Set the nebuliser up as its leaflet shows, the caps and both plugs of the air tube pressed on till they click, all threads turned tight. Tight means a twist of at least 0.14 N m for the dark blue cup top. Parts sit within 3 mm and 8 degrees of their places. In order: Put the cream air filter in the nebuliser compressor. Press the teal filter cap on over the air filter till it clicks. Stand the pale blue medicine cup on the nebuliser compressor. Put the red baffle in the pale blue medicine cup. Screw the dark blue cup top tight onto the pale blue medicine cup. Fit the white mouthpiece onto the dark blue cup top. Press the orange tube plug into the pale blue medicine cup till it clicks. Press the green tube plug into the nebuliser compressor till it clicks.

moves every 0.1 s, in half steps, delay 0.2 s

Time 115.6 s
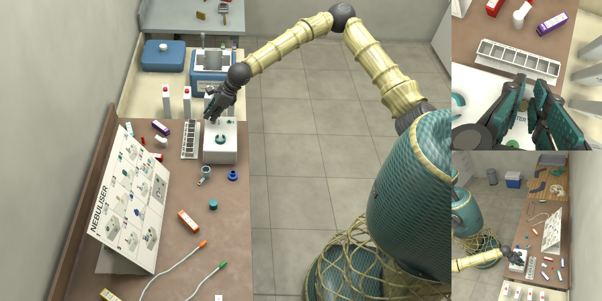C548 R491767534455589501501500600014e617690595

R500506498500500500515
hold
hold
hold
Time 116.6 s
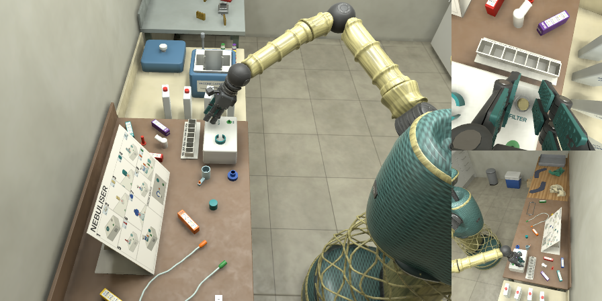C548 R491764533454589500501500600030e618688594

R501482406500498504500e464482474
R503506398500498504503
R503520398500500504500
R503520398500500504504
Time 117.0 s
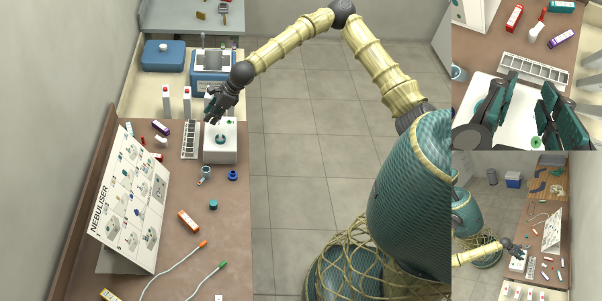C548 R491757516452587500500500600039e611683589

R503522396500498504500
R505522398500498504503
R505522400498498504500e442496452
R503520398498498506503e442500450
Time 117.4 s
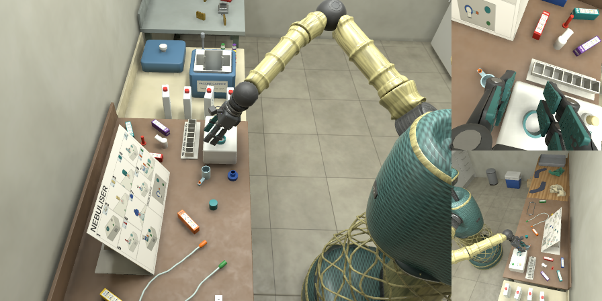C548 R492762494449586500499500600046e598679578

R503520398e440498444
R505522398500498504504e440498438
R505522398500498504500e440500436
R505524400500498504500e440504432
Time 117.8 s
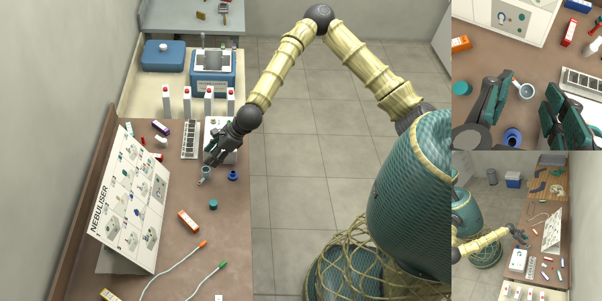C548 R493766472446584499498500600052e584679566

R503532404500498504500
R504540414500498504500
R502544442498498504500
R502540472498498504503
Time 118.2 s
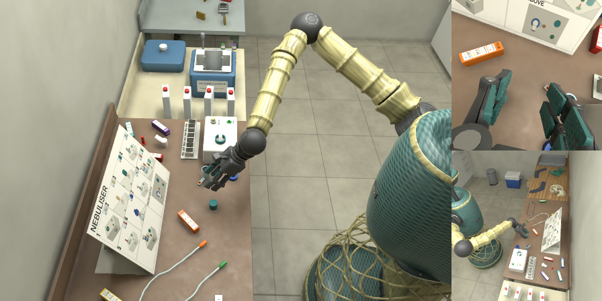C548 R494773450444583499497499600053e571680551

R502524492
hold
hold
hold
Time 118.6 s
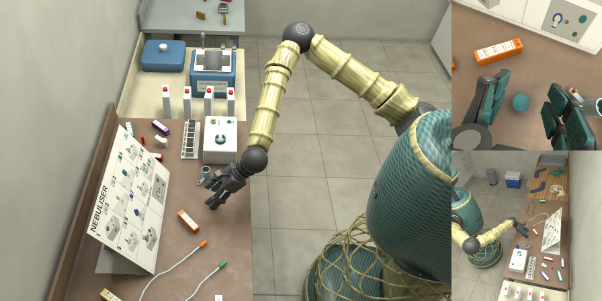C548 R494779444442581498496500600056e568684548

R500500502
hold
hold
R500526500
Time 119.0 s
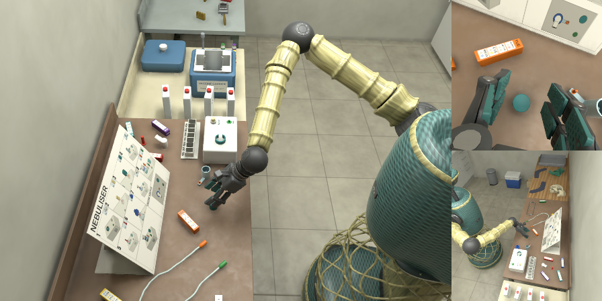C548 R494779444442581497496500600056e568684548

R498552500
R498556500
R498540500
R502520500
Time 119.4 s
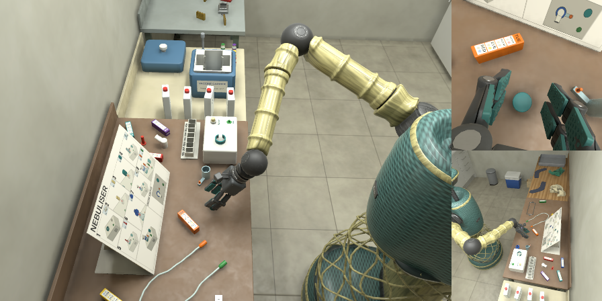C548 R494787444442581498496500600056e566689547

R502506500
hold
R500500500500500500464
hold
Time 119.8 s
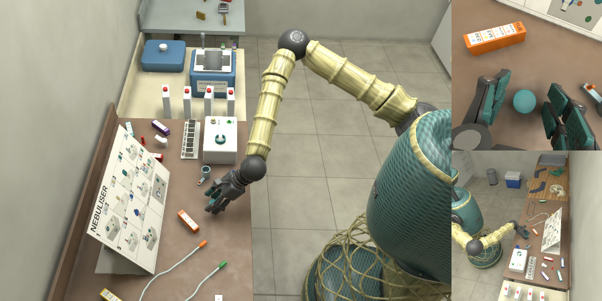C548 R494791444442581497496500600056e565690547

hold
hold
hold
hold
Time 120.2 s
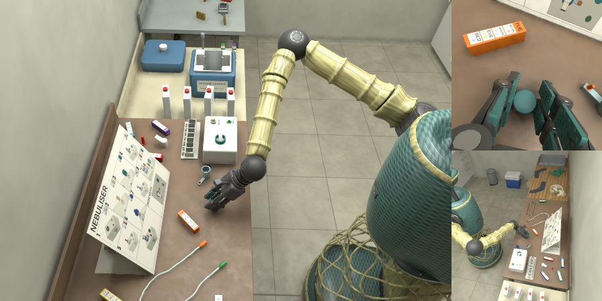C548 R494791444442581497496500600029e565690547

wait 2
R500470502500502500500
R502440508500504500500
R504420526500506500500
R504420548500508500500
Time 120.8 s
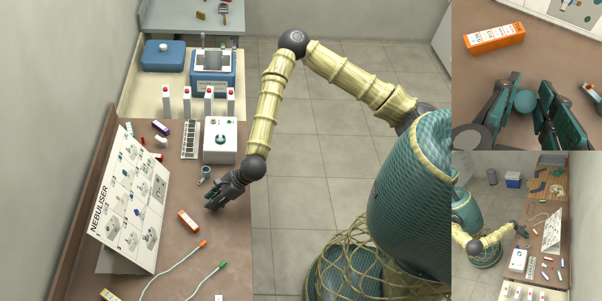C548 R494786445442581498497500600029e567686548

R504434572500510498500e552470554
R507452588500510498500
R507466598500510500500
R507474600502510500500
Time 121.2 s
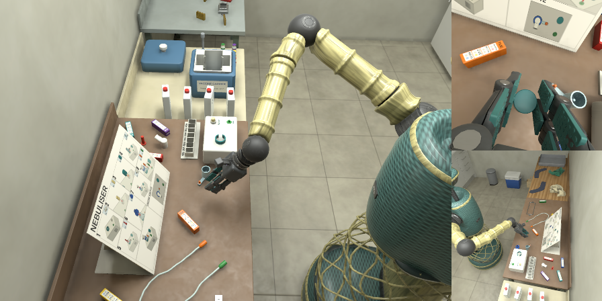C548 R495771457442582501503501600029e579679559

R507476600502510500500
R505476600502510500500
R507476602500508500500
R507476600500508500500e566510560
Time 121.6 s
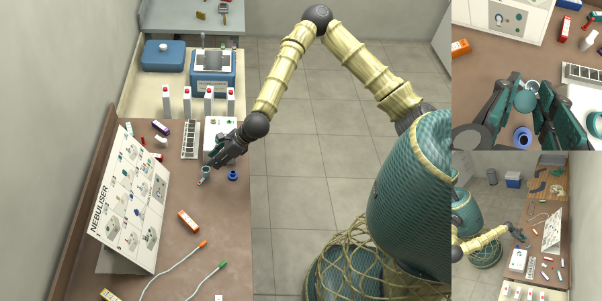C548 R496765479442581506510500599029e593678573

R507476600500510500500e566508554
R507478600502510500500e564508548
R507476600502510500500e566512546
R507476600500510500500e564514542
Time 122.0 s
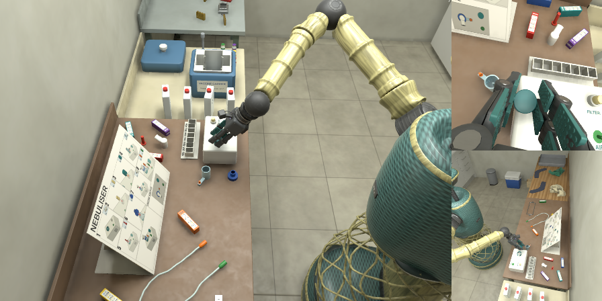C548 R498760502443581509517501599029e608680586

R507486600500510498500e560518540
R505496594502510500500
R504516564502508500500
R502530532500506500500
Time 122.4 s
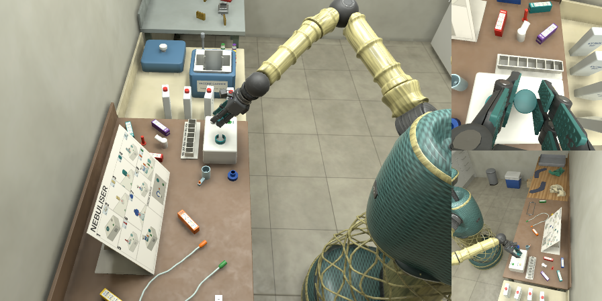C548 R499756524444582513524500597029e621684595

R500522510
R500506502
hold
hold
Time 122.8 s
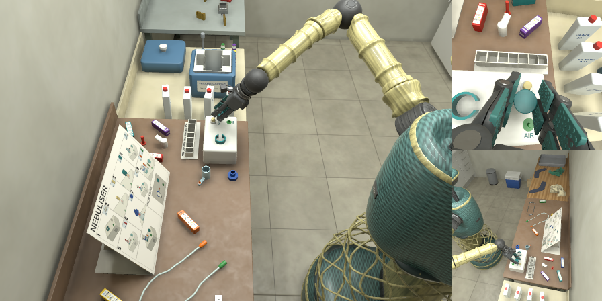C548 R500761531444582515527500596029e623686596

hold
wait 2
R498498496
hold
R500500498
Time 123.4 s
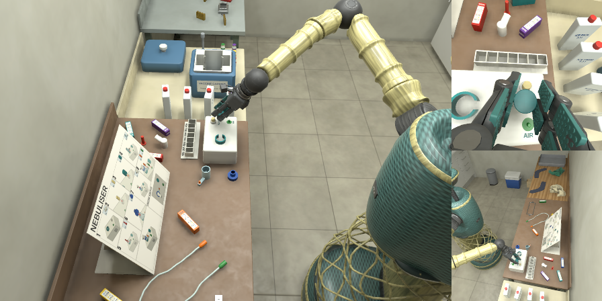C548 R500760531444582516527500596029e623686596

hold
hold
R484498506
R468498512
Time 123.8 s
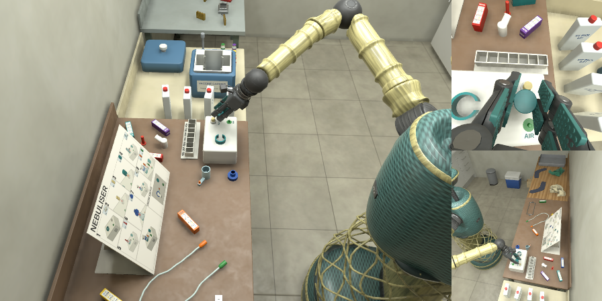C548 R500760531444582516527500596029e623686596

R464500512
R472502508
R486516502
R496530500
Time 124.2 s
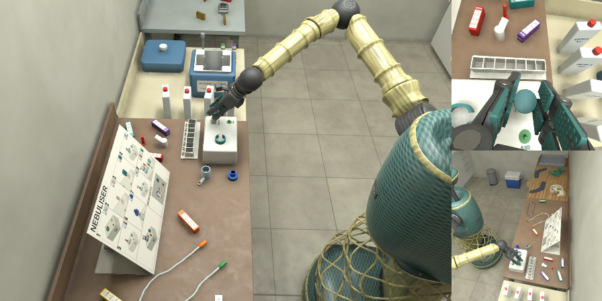C548 R493760533445582516527500596029e619686594

R500528500
R500518500
R500510498
R500508498
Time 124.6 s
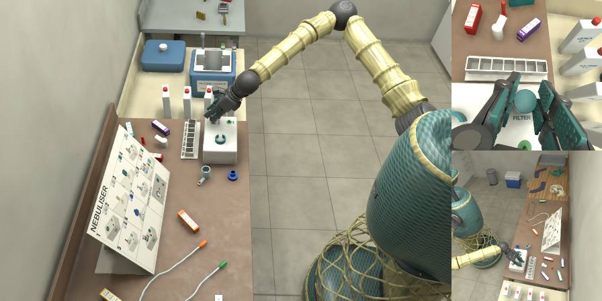C548 R492766534444582516527500596029e618687594

R500506498
hold
hold
hold
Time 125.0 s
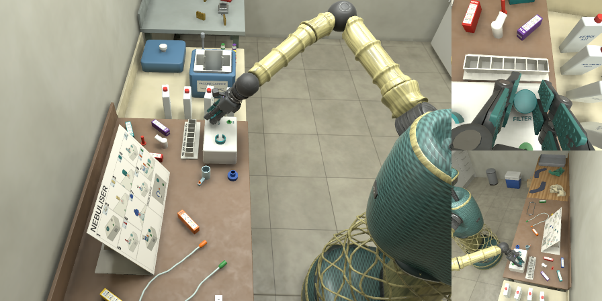C548 R492768534444582516527500596029e617688594

R500506498
R500512500
R500516500
R500518498
R500524498
